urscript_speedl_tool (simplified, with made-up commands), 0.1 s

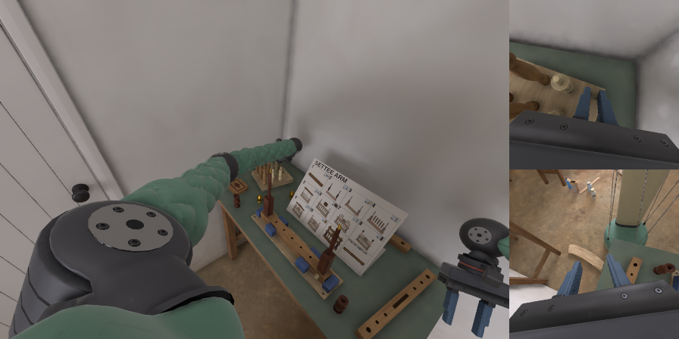R 479 586 163, -28 74 -61, -91 0 42, 46. L 149 764 1053, -27 84 48, 87 -1 50, 14. Base. Camera 834, 0 62 79, 100 1 0

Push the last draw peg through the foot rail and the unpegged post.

right: speedl(in_tool([0.000, 0.000, 0.000, 0.00, 0.00, 0.00]), a=5)
right: rq_move(149)
left: speedl(in_tool([0.000, 0.000, 0.000, 0.00, 0.00, 0.00]), a=5)
left: rq_move(255)
set_base([0.000, 0.000, 0.00])
